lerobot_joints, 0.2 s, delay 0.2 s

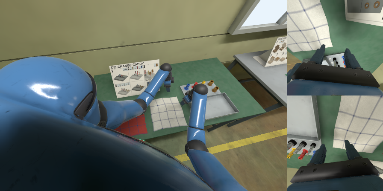R joints -20 26 84 2 -99 -41, 593 -19 139, 18 10 -98, -87 48 -11, 62. L joints -1 30 77 13 -95 -64, 648 155 138, 19 -22 -96, 92 38 9, 62. Torso joints 747. Base. Camera 88 39 839, 45 30 -84, 55 -83 0
{"right_j1.pos": -20.2, "right_j2.pos": 26.2, "right_j3.pos": 84.0, "right_j4.pos": 1.9, "right_j5.pos": -98.7, "right_j6.pos": -40.9, "right_grip.pos": 66, "left_j1.pos": -1.3, "left_j2.pos": 29.6, "left_j3.pos": 77.5, "left_j4.pos": 12.6, "left_j5.pos": -95.5, "left_j6.pos": -64.4, "left_grip.pos": 66, "t1.pos": 747.3, "forward.pos": 0.0, "left.pos": 0.0, "turn_left.pos": 0.0}

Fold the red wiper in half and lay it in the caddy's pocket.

{"right_j1.pos": -20.2, "right_j2.pos": 26.1, "right_j3.pos": 84.4, "right_j4.pos": 1.9, "right_j5.pos": -98.9, "right_j6.pos": -40.9, "right_grip.pos": 66, "left_j1.pos": -1.3, "left_j2.pos": 29.5, "left_j3.pos": 77.9, "left_j4.pos": 12.6, "left_j5.pos": -95.7, "left_j6.pos": -64.3, "left_grip.pos": 66, "t1.pos": 747.3, "forward.pos": -2.0, "left.pos": -3.0, "turn_left.pos": 0.9}
